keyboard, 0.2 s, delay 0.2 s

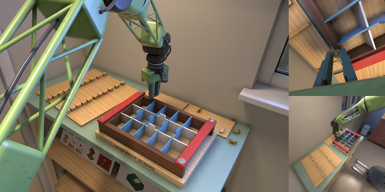R 55 537 818, 0 100 0, -78 0 -62, 21. Base. Camera 632, 1 55 84, 100 -3 0

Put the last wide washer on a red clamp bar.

> a34 r5 s28 x5
